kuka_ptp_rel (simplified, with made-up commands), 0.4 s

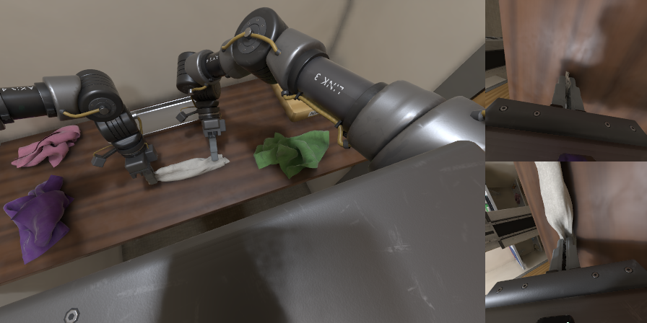R joints 84 -8 -135 51 -65 66 62, 447 -48 24, -71 16 -69, 69 -1 -72, 3. L joints 87 18 -114 95 -69 12 76, 438 150 22, -29 0 -96, 96 -1 -29, 5. Torso joints 744. Base. Camera 110 -22 620, 43 -16 -89, -34 -94 0

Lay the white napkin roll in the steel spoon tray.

R: PTP_REL {A1 -0.02, A2 0.06, A3 0.13, A4 0.08, A5 0.00, A6 -0.14, A7 0.02}
R: GRIP(13.9)
L: GRIP(4.4)
